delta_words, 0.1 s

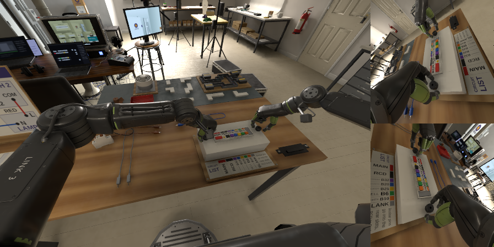R 346 464 414, 0 100 -1, -89 0 47, 20, tips 16 22 124, 15 71 126, 7 43 74, -10 40 66, -22 40 59. L 90 466 359, 0 100 1, -82 0 -57, 19, tips 15 -23 125, 15 -71 126, 7 -43 74, -10 -41 66, -21 -39 60. Camera 564, 0 73 69, 100 0 0

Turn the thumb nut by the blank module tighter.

R left 2 down 1 tipaway 1 ccw 27 tipleft 1 open 1t500500500i500500500m500500500r500500500l501500501 L away 2 ccw 19 open 1t500500500i500500500m500500500r500500500l500500500
